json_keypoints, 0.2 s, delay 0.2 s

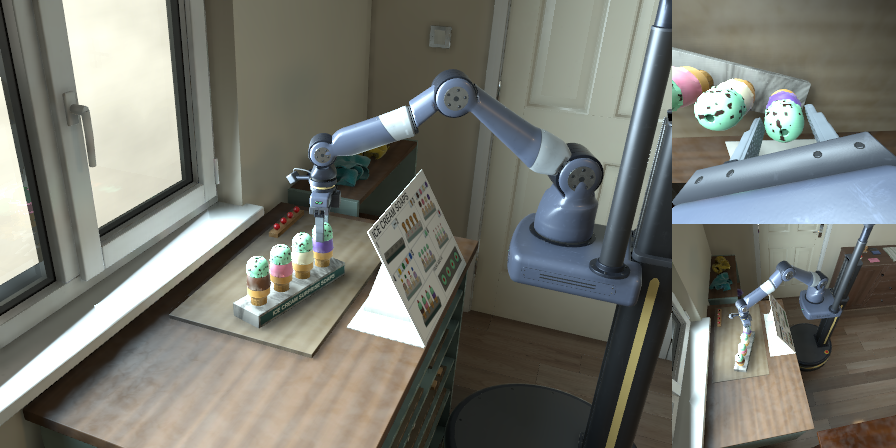R 635 232 143, 0 0 -100, 26 -97 0, 61. Base. Camera 26 1608 900, 34 -83 -44, -92 -39 2
{"arm": {"points": [634.9, 232.0, 263.4, 624.5, 270.5, 143.3, 645.5, 192.7, 143.6]}, "base": [0.0, 0.0, 0.000]}

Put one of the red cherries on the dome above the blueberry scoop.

{"arm": {"points": [635.9, 229.5, 310.5, 626.2, 268.0, 190.3, 646.8, 190.2, 190.7]}}
